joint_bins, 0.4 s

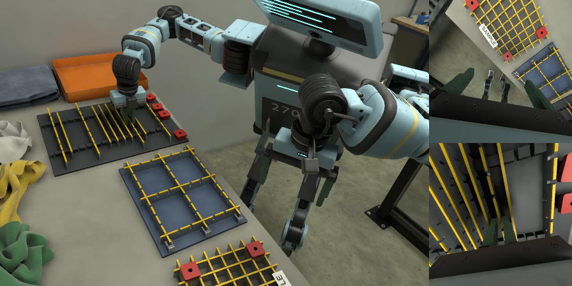R joints 113 114 -95 122 86 -79 -46, 269 -553 36, 0 -1 -100, -82 57 -1, 13. L joints 132 16 -78 78 99 -107 65, 540 59 257, 0 0 -100, 0 -100 0, 110. Torso joints 365. Base. Camera 1065 76 730, -74 -28 -61, -42 90 10

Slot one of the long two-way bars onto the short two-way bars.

128 128 128 128 128 128 128 1 128 128 128 128 128 128 128 255 128 128 128 128
